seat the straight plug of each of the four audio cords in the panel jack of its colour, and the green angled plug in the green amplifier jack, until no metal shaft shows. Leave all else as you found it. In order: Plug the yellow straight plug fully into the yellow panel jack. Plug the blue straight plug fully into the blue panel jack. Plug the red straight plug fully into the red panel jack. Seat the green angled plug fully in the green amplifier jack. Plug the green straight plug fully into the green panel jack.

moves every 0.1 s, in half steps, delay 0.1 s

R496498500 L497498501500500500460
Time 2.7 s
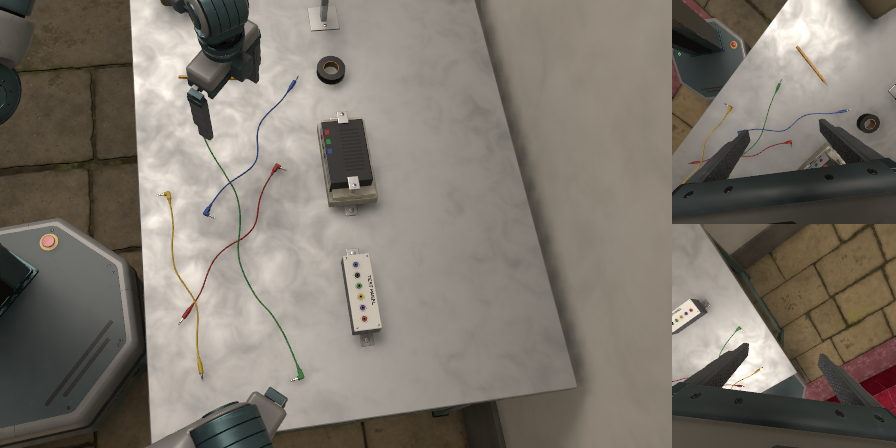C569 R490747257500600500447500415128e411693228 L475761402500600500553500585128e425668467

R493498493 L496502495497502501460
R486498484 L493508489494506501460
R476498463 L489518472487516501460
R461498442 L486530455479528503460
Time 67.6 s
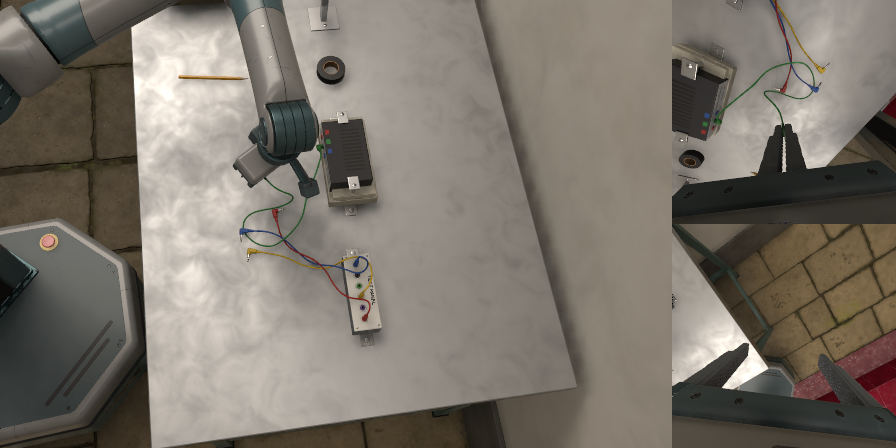C569 R475747233500600500447500415128e395693208 L493776374482597518429500430006e473708441

L582484408478484474500
L585486407467484462500
L591486401457482452500e499502502
L595490399452480441500e492508516
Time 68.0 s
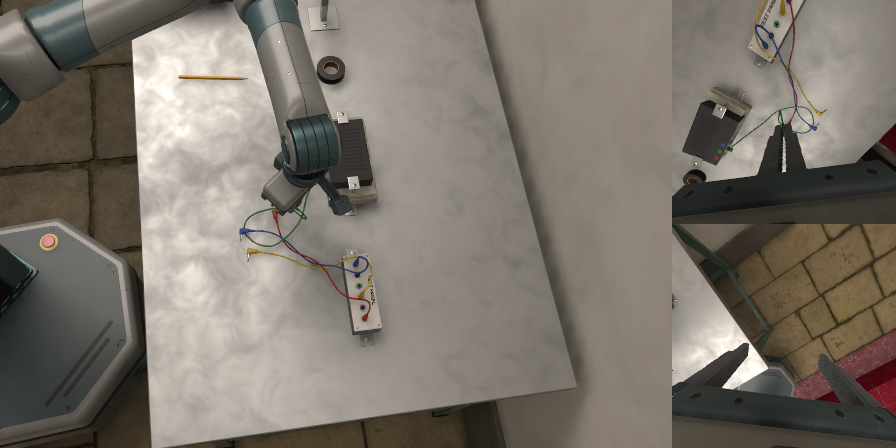C569 R475747233500600500447500415128e395693207 L510774356502600499437500422006e476707436

L596490397449478435500e491514518
L590494403449478427500
L583496410448478425500
L566500426452484427500
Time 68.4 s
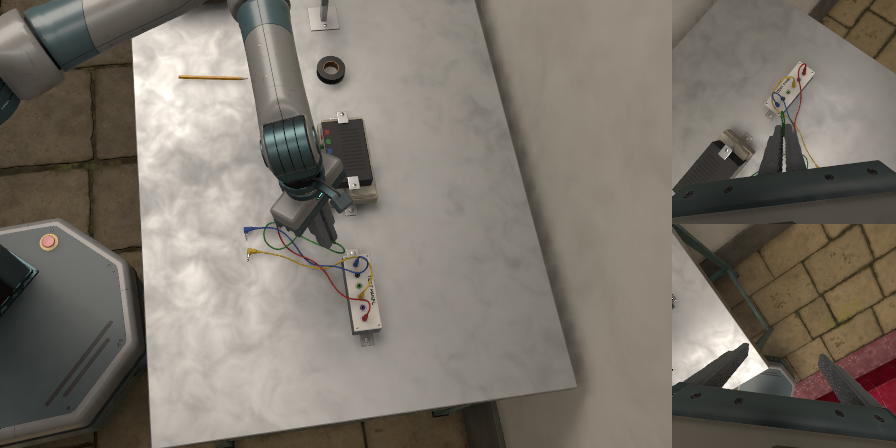C569 R475747233500600500447500415128e395693208 L525774340543587476448501414006e475710438

L550500439456490432500
L537504453460496437500
L528506463463500439500
L521508471465502443500
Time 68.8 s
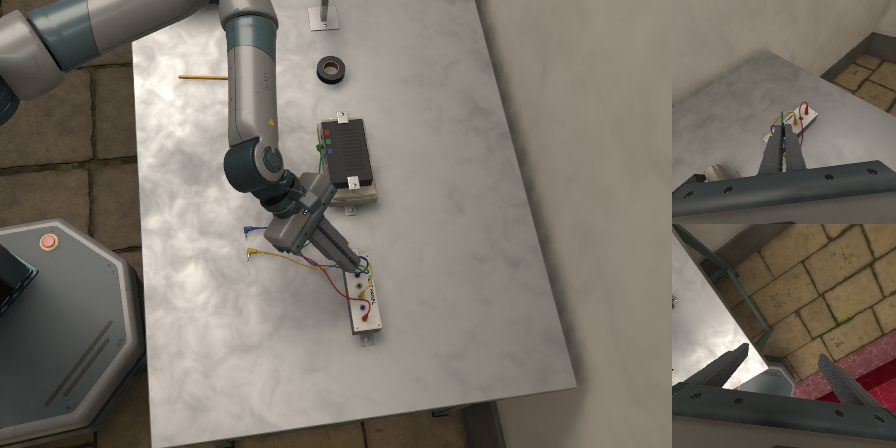C569 R475747233500600500447500415128e395693208 L533775332570560461452500412006e474719441

L514508478467502444500
L508510484471502449500
L502510489476502459500
L498510492482502472500
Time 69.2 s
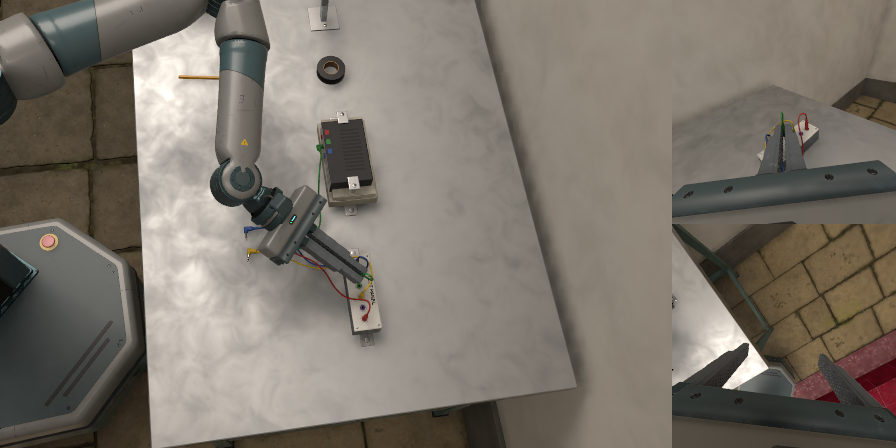C569 R475747233500600500447500415128e395693208 L535777330583532454451500413006e473730442

L498510496489500484500
L497510498495500492500
L498508499
hold
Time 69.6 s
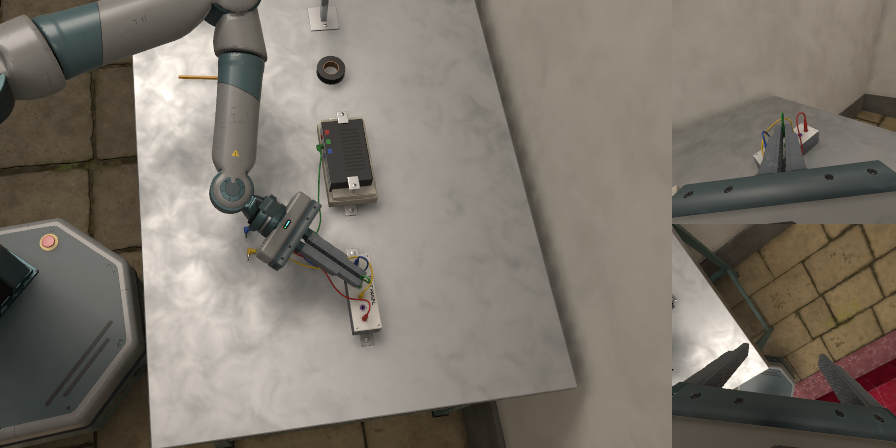C569 R475747233500600500447500415128e395693208 L535780329584526453451499413006e473734442

hold
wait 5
L497500501
L497502501
L498506499
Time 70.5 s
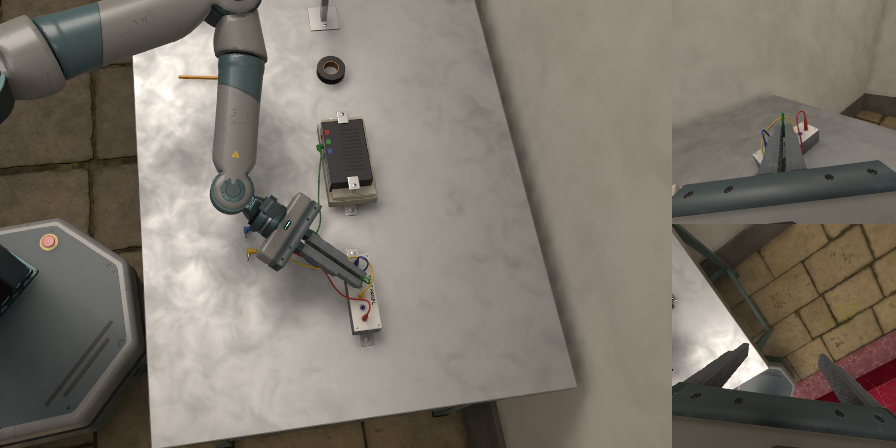C569 R475747233500600500447500415128e395693208 L535780329584526453451499413006e473734441

L498508499
L498510499
L497512501e504500493
L497512501
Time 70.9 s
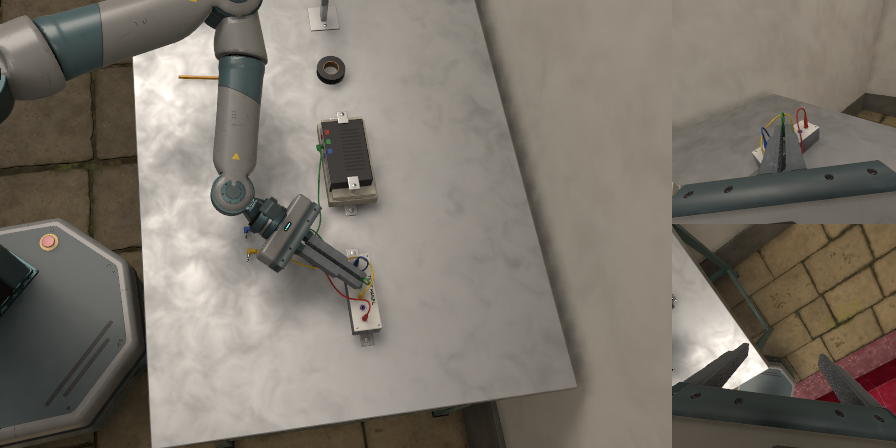C569 R475747233500600500447500415128e395693208 L535782329584526453451499413006e473735441

L497514501
L498516499
L498520499
L498518499
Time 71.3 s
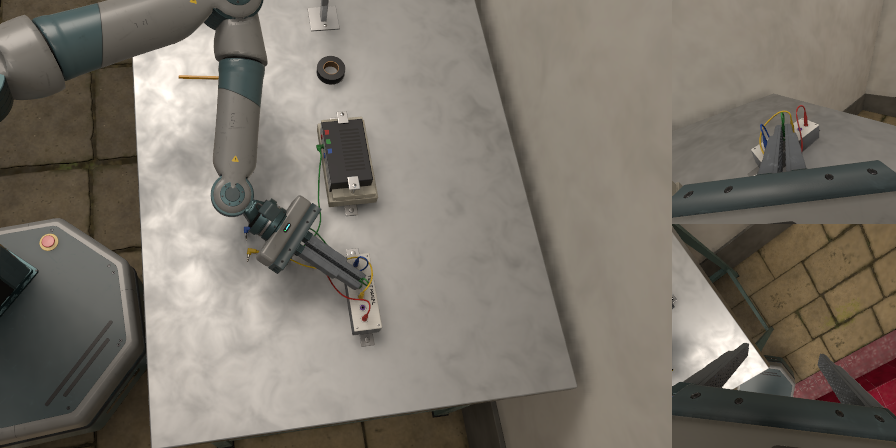C569 R475747233500600500447500415128e395693208 L535783329584525453451500413006e473735440

L498522499
L497524501
L497526501
L497528501
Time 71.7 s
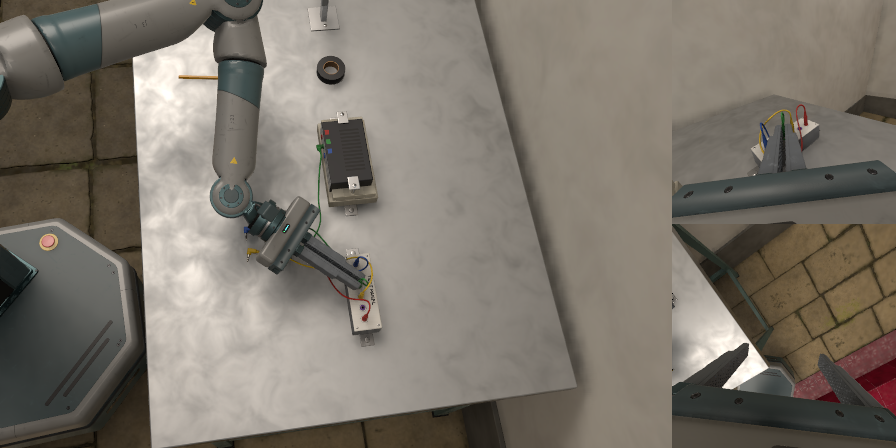C569 R475747233500600500447500415128e395693208 L535784329585524453451500413006e473736440

L497524501
L497512501
L497508501
L497502501
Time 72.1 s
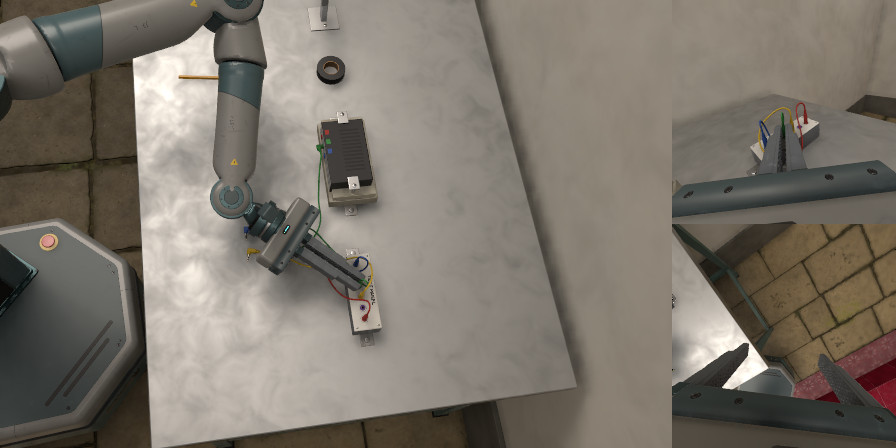C569 R475747233500600500447500415128e395693208 L535784329585524453451500413007e473737440

L497498501
L497494501
hold
L496492500
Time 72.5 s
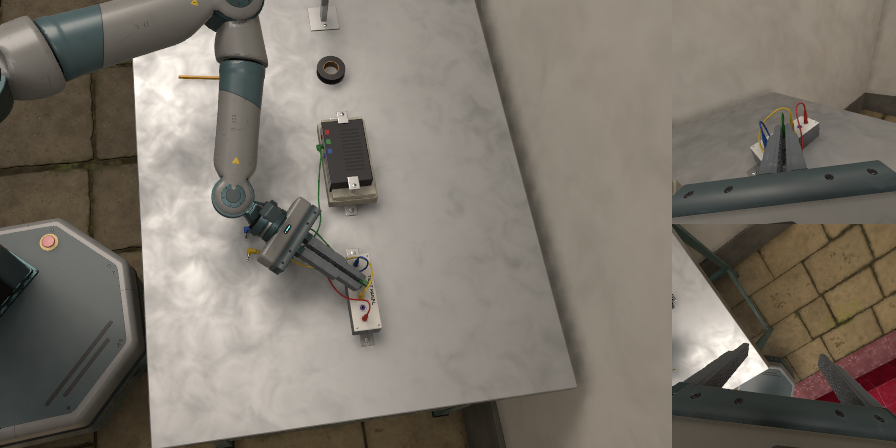C569 R475747233500600500447500415128e395693208 L535784329584527453451499413007e473736440

hold
hold
L496496500500500500516
hold
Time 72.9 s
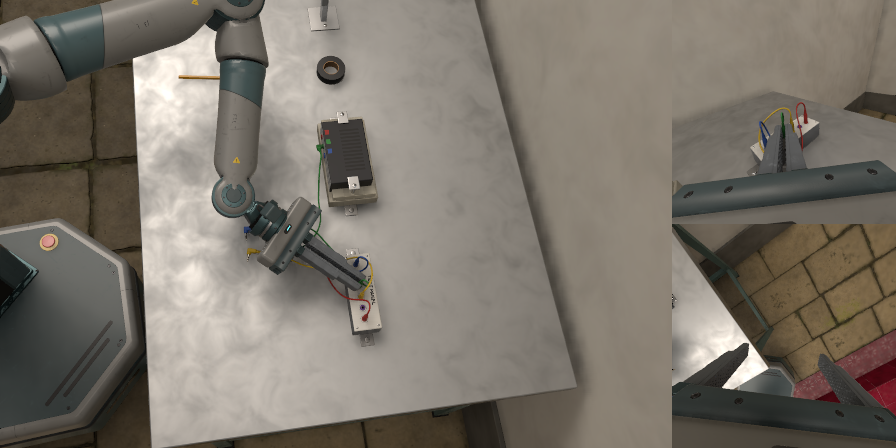C569 R475747233500600500447500415128e395693207 L535784329584527453451499413023e473736440

L491496504
L483494508
L470482517
L457466523
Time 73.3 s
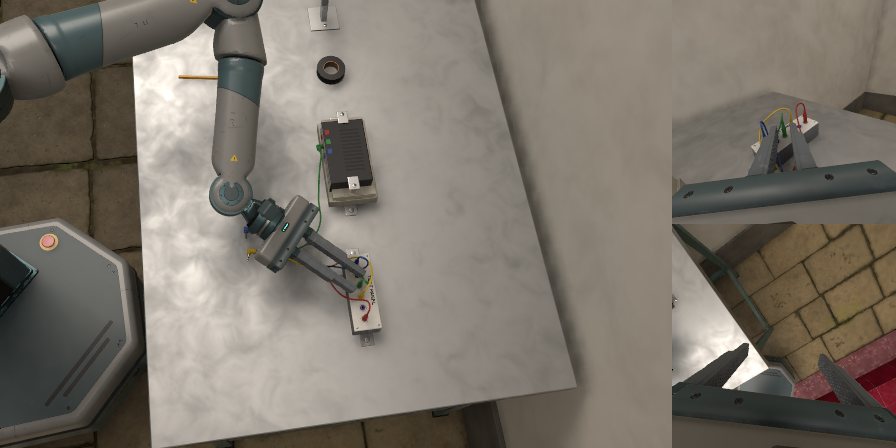C569 R475747233500600500447500415128e395693208 L532783331584527453451499413023e472735442

L450444527501500498500
L447426528
L453420525
L458422521
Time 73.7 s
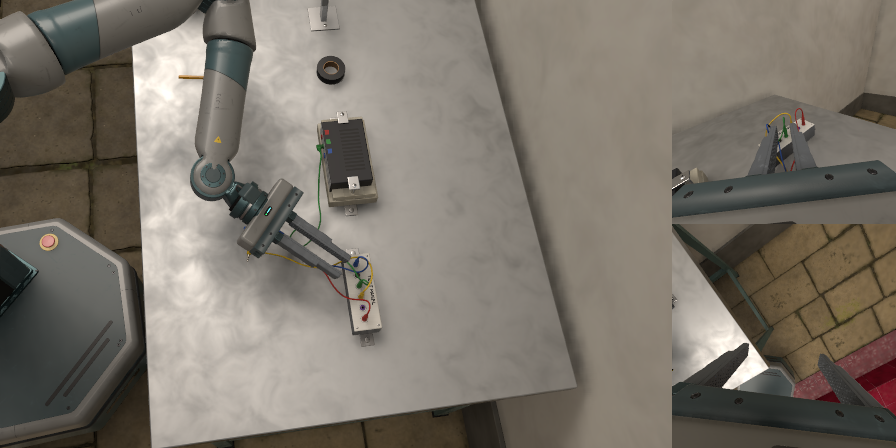C569 R475747233500600500447500415128e395693207 L524771335584527453451500413023e468731448

L468436517
L474446512
L483462508
L488472504
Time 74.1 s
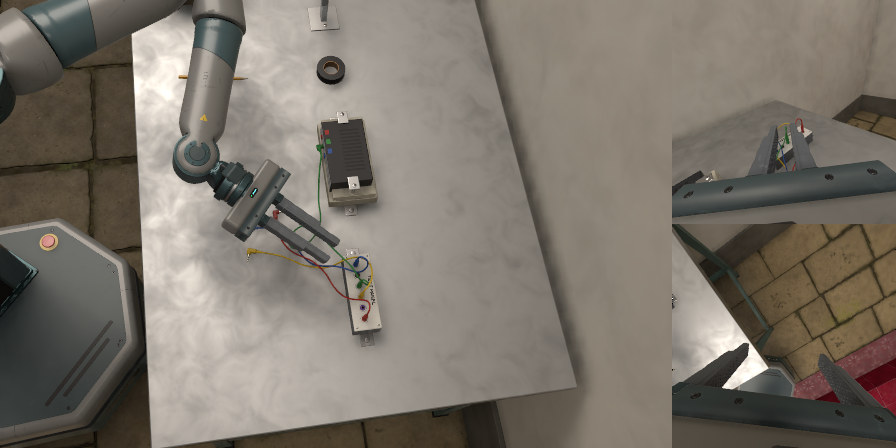C569 R475747233500600500447500415128e395693208 L520763338584527453451500413023e465728452

L493484503
hold
hold
hold
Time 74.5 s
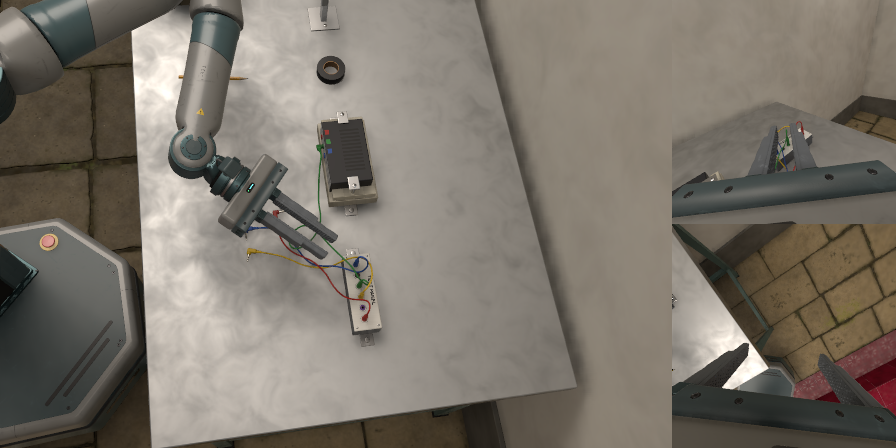C569 R475747233500600500447500415128e395693208 L520762338584527453451500413023e465727453

hold
hold
hold
hold
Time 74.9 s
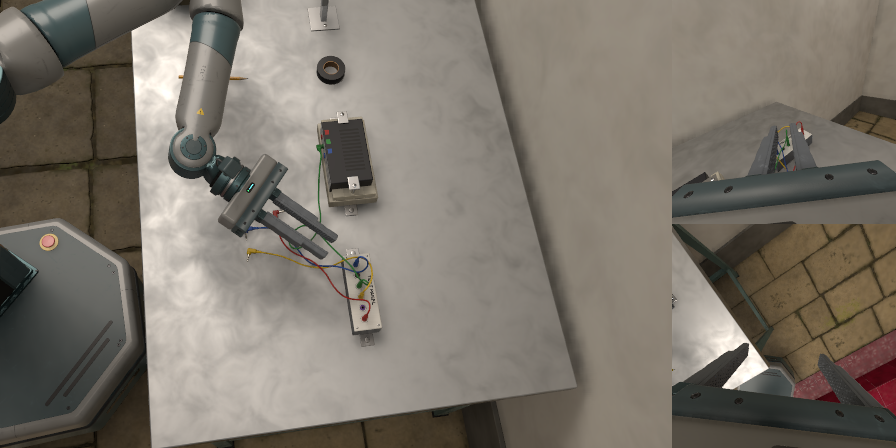C569 R475747233500600500447500415128e395693208 L520762338584527453451500413023e465727453

hold
hold
hold
hold
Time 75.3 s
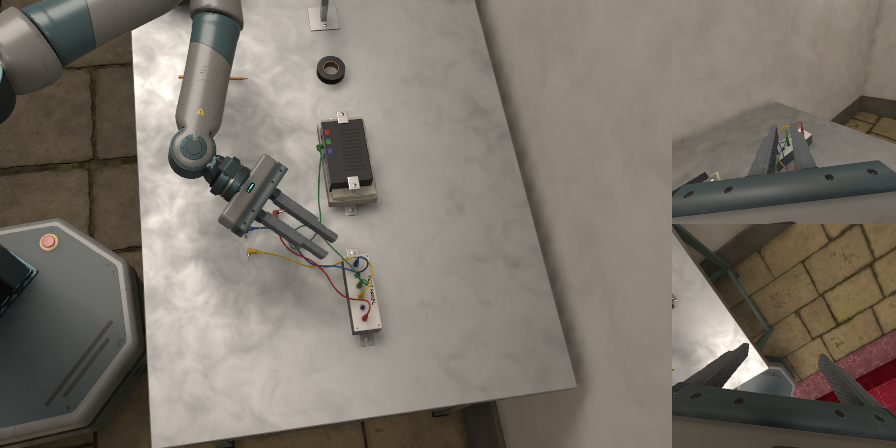C569 R475747233500600500447500415128e395693208 L520762338584527453451500413023e465727453

done
